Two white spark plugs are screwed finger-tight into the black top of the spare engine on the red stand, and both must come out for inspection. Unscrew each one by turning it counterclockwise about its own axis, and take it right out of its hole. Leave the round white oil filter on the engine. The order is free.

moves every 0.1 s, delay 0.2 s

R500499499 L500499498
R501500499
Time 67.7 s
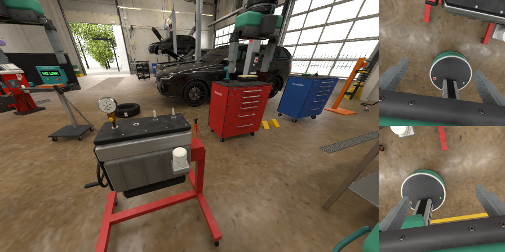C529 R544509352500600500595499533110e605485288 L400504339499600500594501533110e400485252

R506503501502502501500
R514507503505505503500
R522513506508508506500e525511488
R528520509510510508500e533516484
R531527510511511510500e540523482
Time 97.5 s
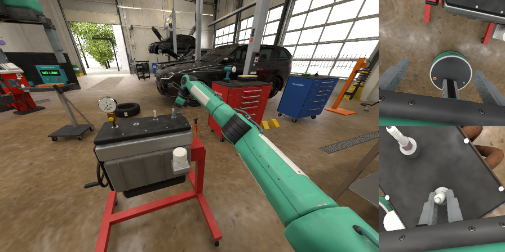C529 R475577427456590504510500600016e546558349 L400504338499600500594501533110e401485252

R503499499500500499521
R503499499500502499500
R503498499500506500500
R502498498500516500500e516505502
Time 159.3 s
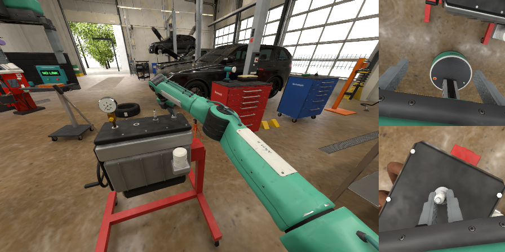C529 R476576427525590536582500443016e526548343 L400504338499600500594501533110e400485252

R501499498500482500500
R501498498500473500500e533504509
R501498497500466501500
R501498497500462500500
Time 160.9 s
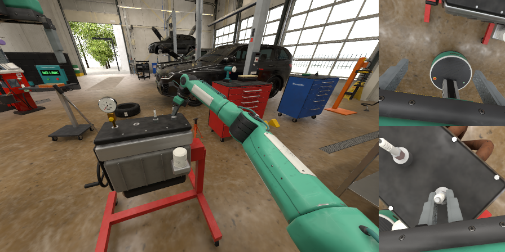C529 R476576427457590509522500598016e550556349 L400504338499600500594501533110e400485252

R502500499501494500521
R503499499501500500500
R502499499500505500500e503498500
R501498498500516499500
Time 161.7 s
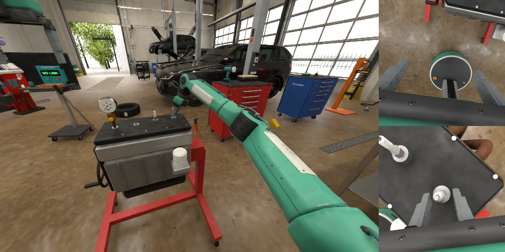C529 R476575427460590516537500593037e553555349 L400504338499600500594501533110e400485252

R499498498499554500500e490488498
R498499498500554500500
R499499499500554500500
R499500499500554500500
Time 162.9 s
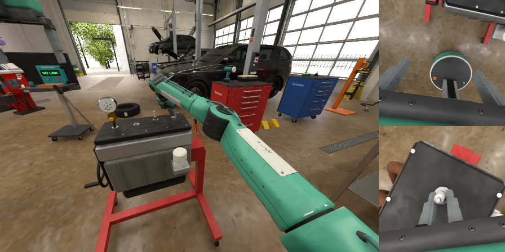C529 R476576427525590536582499443016e526548343 L400504338499600500594501533110e400485252

R501498498500482501500e525501508
R501498498500473501500
R501498497500466500500
R501497497500462500500
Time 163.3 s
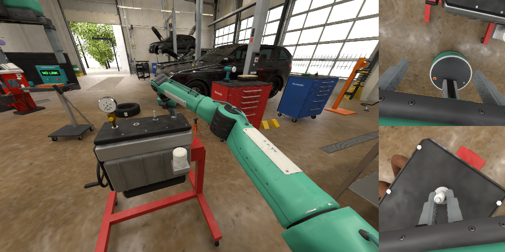C529 R476576427517590540592500460016e533548345 L400504338500600500594501533110e400485252

R501497497500460500500
R501497497500460500500e527507504
R502497497500460500500
R502497498500459500500
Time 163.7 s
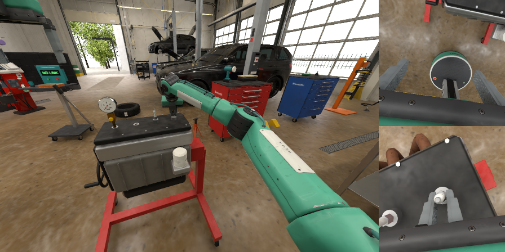C529 R476576427493590543599500515016e549552348 L400504338499600500594501533110e400485251

R502497498500459499500
R502497498500459499500
R502497498500460500500
R502498499500461500500
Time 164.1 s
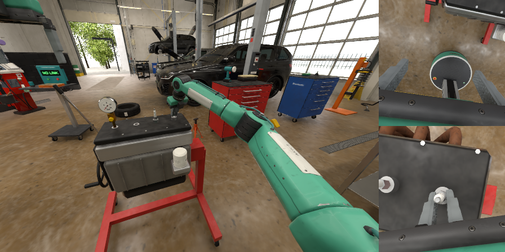C529 R476576427468590529568500574016e557556349 L400504338499600500594501533110e400485251

R502498499501463500500
R502499499501470500500
R502499499501477500500
R502499499500486500500
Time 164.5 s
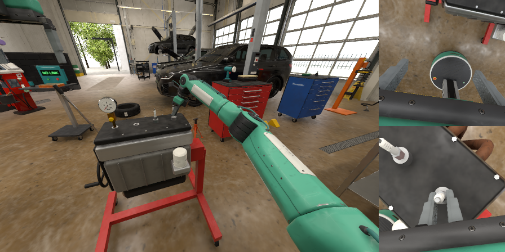C529 R476576427458590511526500597016e552556349 L400504338499600500594501533110e400485252

R502499499500493500500
hold
hold
R502499499500502500521
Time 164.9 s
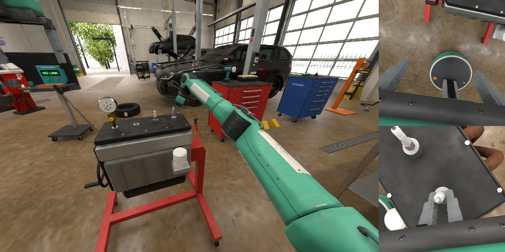C529 R476576427456590503508500600016e545554348 L400504338499600500594501533110e400485252

R503499499500506500500
R503498499500516500500e517503502
R502498498500527500500
R502497497500538500500
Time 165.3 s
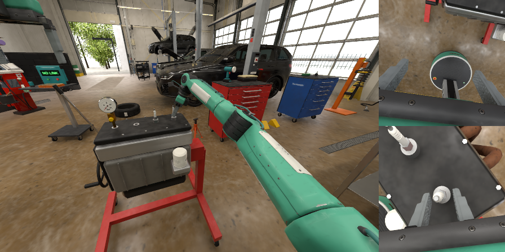C529 R476576427457590506515500599037e546554348 L400504338499600500594501533110e400485252

R501497497500547500500
R499498497500552500500e506494499
R499498497500554500500
R499499498500554500500
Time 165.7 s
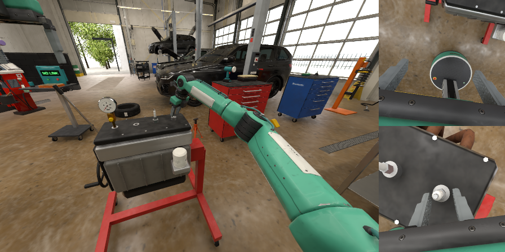C529 R476575427468590529568500574037e557556349 L400504338499600500594501533110e400485252

R498499499500555500500
R498500499500554500500
R499500499500551500500
R501500500500543500500e447490488
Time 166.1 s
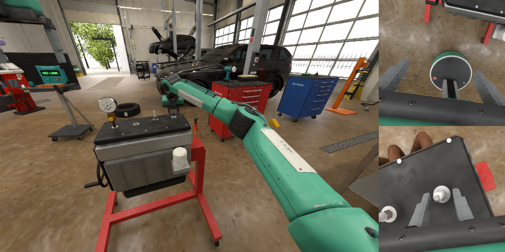C529 R476575427499590544600500503037e550551349 L400503338499600500594501533110e400486252

R501501500500533499463
R502500499500521499500
R501500498500510500500
hold
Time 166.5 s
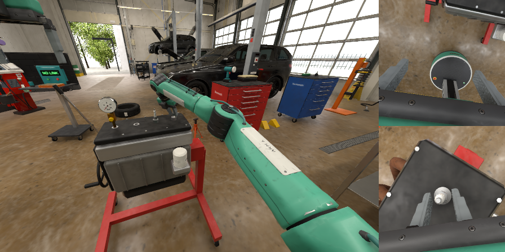C529 R476576427523590537585500448022e530547344 L400504338499600500594501533110e400485252

R501499499501497500500
R501499499501489500500
R501498498500482501500
R501498498500473501500
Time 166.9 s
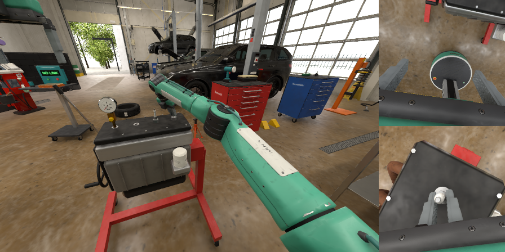C529 R476576427523590538586500449016e529547344 L400504338500600500594501533110e400485252

R501497498500466500500
R501497498500462500500e536506507
R501497497500460500500
R502497498500460500500
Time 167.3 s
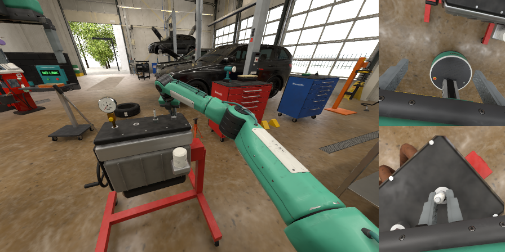C529 R476575427503590544600500493016e545550348 L400504338499600500594501533110e400485252

R502497498500460500500
R502497498500460500500e515506502
R502497498500459499500
R502497498500460499500
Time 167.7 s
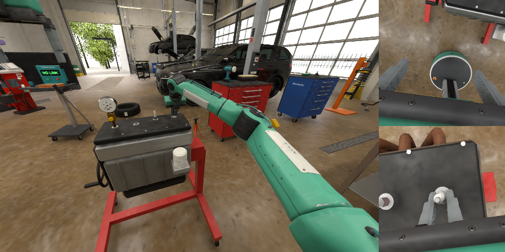C529 R476575427480590539590501544016e555553349 L400503338499600500594501533110e400485252

R502497498500460500500
R502497499501461500500
R502498499501464500500
R502498499501470500500
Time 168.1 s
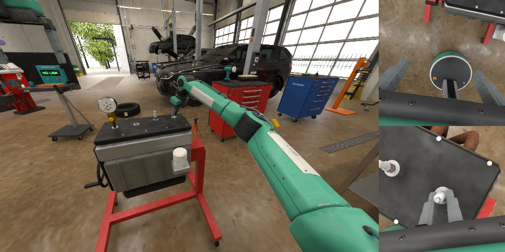C529 R476576427462590521550501587016e557556349 L400504338499600500594501533110e400485251

R502499499501477500500
R502499499500486500500
R502499499500494500521
R502499499501500500500
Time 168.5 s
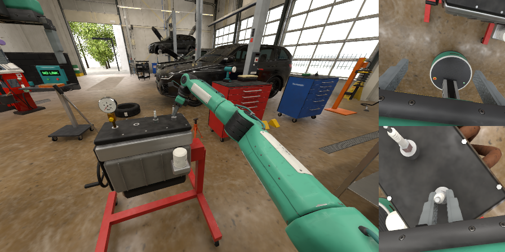C529 R476576427456590504510500600016e546554348 L400504338499600500594501533110e400485252

R502499499500506500500
R503498499500516500500
R504497499500527500500e525504502
R504496498500539500500
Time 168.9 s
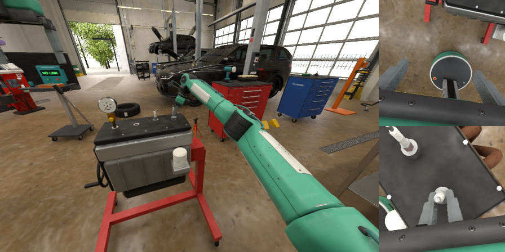C529 R476576427457590506514500599016e547554349 L400504338499600500594501533110e400485252

R501497497500547500500
R499499497500552500500
R498499497499554500500
R498499498499555500500e476487497
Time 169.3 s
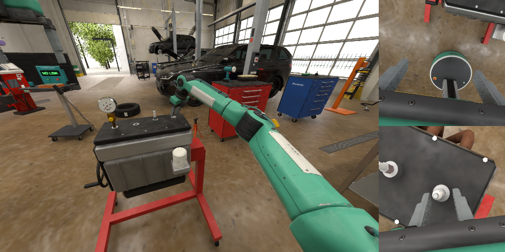C529 R476575427468590530567500574037e558555349 L400504338499600500594501533110e400486252

R499499499500554500500
R499499499500553500500
R499500499500551500500
R500501500500543499500
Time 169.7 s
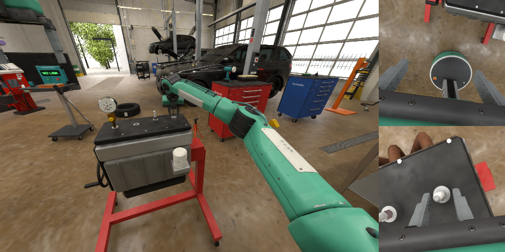C529 R476575427498590544600500503037e550550349 L400504338499600500594501533110e400486252

R501502500500534499463
R502501499501521500500
R502500498501510500500
R501499499500502500500
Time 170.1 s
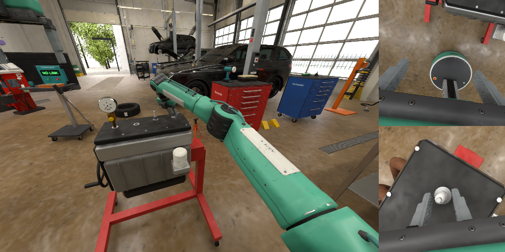C529 R476576427523590537585500448022e530547344 L400504338499600500594501533110e400486252

R501499499500497500500
R501498498500490500500
R501498498500482500500e524501507
R501497498500473500500
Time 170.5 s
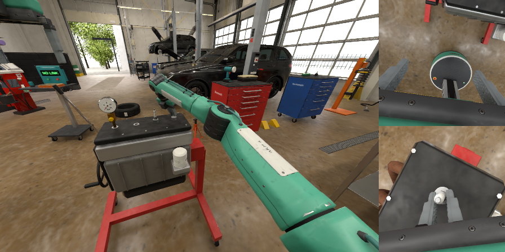C529 R476576427524590537584500446016e527547343 L400504338499600500594501533110e400485252

R501497497500466500500
R501497497500462500500
R501497497500460500500e534507505
R502497497500460500500
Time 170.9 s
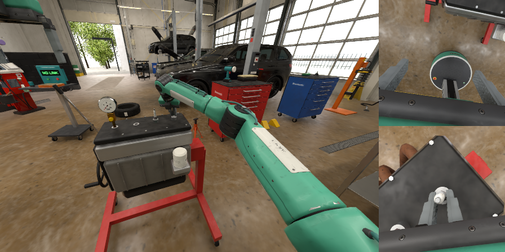C529 R476575427506590543599500486016e541549347 L400504338499600500594501533110e400485252

R502497497500460500500
R502497498500460500500
R502496498500459500500
R502496498500459500500
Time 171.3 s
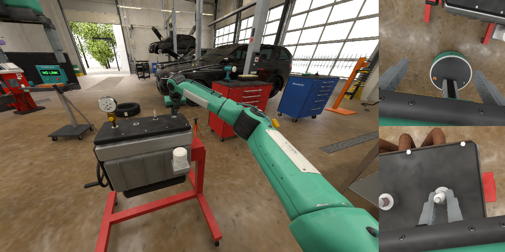C529 R476575427480590540590500544016e555552349 L400503338500600500594501533110e400485252

R503497498500460500500e494500500
R502497499501461500500
R502497499501464500500
R502498499501470500500
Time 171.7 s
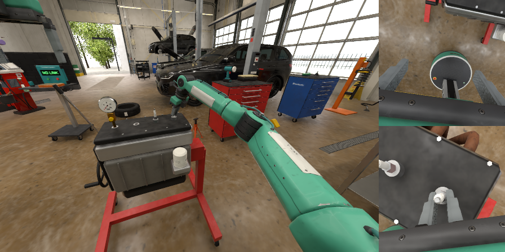C529 R476576427462590521550501587016e557555349 L400504338499600500594501533110e400486252

R502498499501477500500
R502499499501486500500
R502499499500494500500
R502499499500498500500
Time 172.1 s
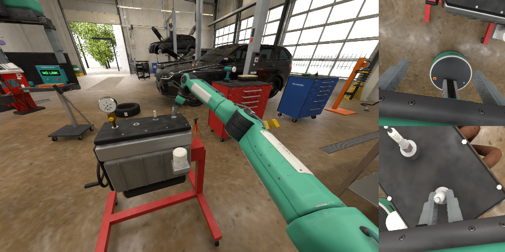C529 R476576427456590505511500599016e548553349 L400504338499600500594501533110e400485252

hold
hold
R502499499500503500521
R503498499500507500500
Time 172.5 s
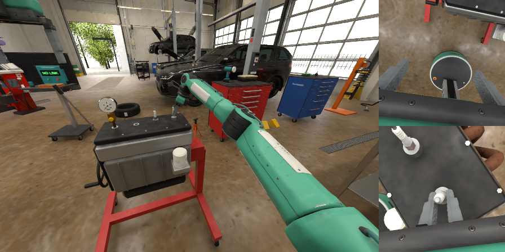C529 R475576427456590503508500600016e545553348 L400504338499600500594501533110e400486252

R503498499500516500500
R502498498500526500500
R502498497500538499500
R501497497500547499500e519498499
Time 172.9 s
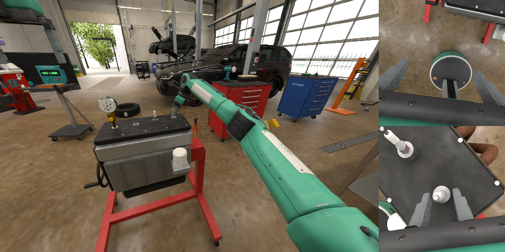C529 R476575427458590513530500595037e553555349 L400504338499600500594501533110e400486252

R499497497500552500500
R499498497500554500500
R498499498500555500500
R499499499500555500500e464486496
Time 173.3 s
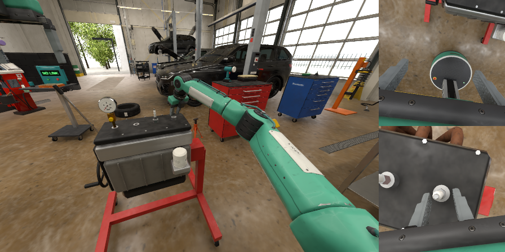C529 R476575427475590535581500559037e558553349 L400503338499600500594501533110e400486252

R499500499500554500500
R500500499500551500500
R500501500500543500500
R501501500500533500463
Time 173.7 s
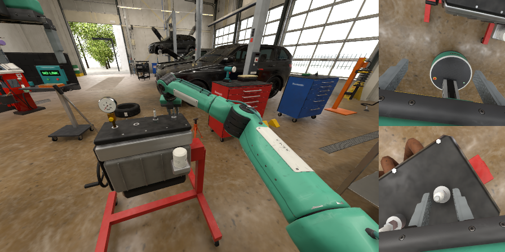C529 R476575427507590543599500484037e545548348 L400504338499600500594501533110e400486252

R501500499501521500500
R502500499501510500500
R501499499500502500500
R501499499500497500500
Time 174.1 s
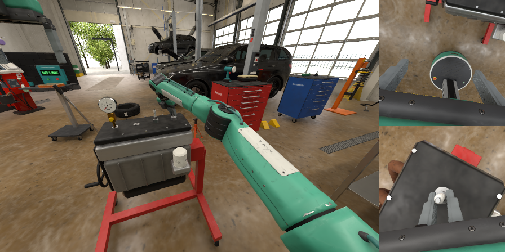C529 R476575427525590536583500444016e526547343 L400504338499600500594501533110e400486252

R501499498500490500500
R501498498500482500500
R501498498500473500500e533503509
R501497498500466500500
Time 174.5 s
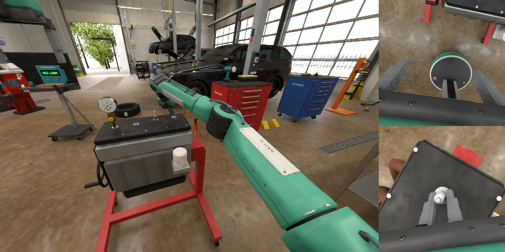C529 R476575427521590538588500452016e529547343 L400504338500600500594501533110e400486252

R501497497500462500500
R501497497500460500500
R502497497500459500500e530507504
R502497497500459500500
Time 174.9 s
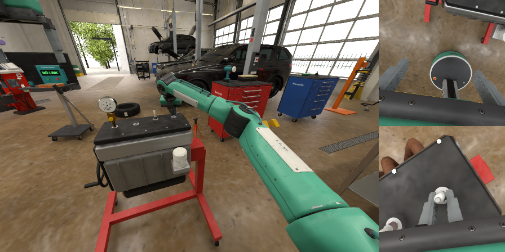C529 R476575427500590544600500500016e545549347 L400503338499600500594501533110e400485252

R502497498500460500500
R502497498500460500500
R502497498500460500500
R502497498500460500500
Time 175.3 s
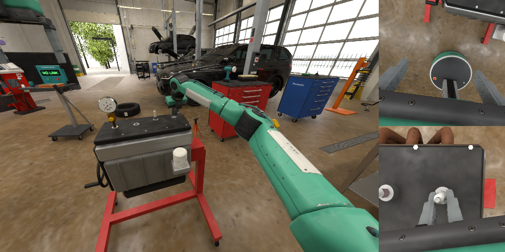C529 R476575427475590536582500557016e557553349 L400504338499600500594501533110e400485251

R502497499501461500500
R502498499501463500500
R502498499501470500500
R502499499501478500500
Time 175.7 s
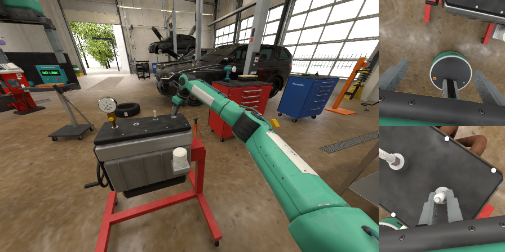C529 R476575427459590516537501593016e555555349 L400504338499600500594501533110e400485252

R502499499501486500500
R502499499500494500521
R502499499500500500500
R502499499501505500500
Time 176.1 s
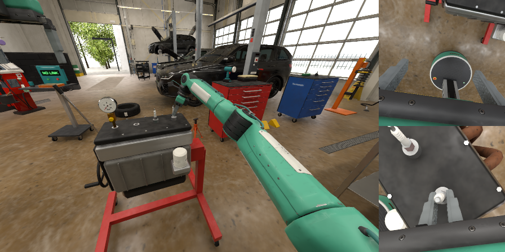C529 R476575427456590504509500600016e546553348 L400504338499600500594501533110e400485252

R502499499500516500500e516503502
R502498498500527500500
R502497497500538500500
R501497497500547500500
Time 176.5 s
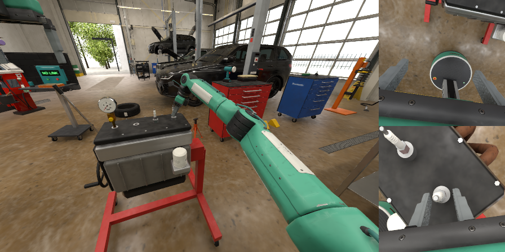C529 R476575427457590511525500597037e549554349 L400504338499600500594501533110e400485252

R500498497500552500500
R499498498500554500500e490489499
R498499498500555500500
R498499498500555500500
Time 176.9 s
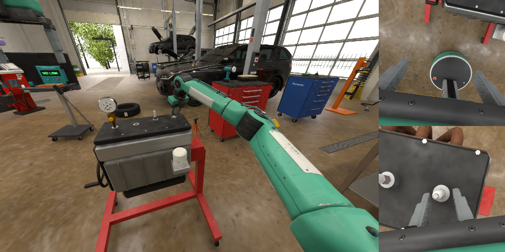C529 R476575427474590536581500559037e558554349 L400503338499600500594501533110e400486252

R499500499500553500500e453488494
R499500500500551500500
R500500500500543500500
R501501499500533500463
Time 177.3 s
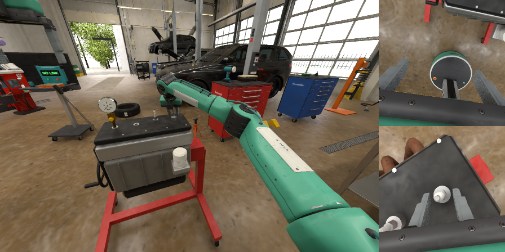C529 R476575427507590543599500484037e546549348 L400504338499600500594501533110e400486252

R502500499500521500500
R502500499500510500500
hold
R502499499501497500500
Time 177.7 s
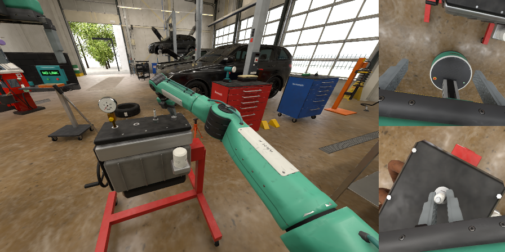C529 R476575427524590536583500445016e528546343 L400504338499600500594501533110e400486252

R501499499501489500500
R501498498500482500500
R501498498500473500500e532502509
R501497498500466500500
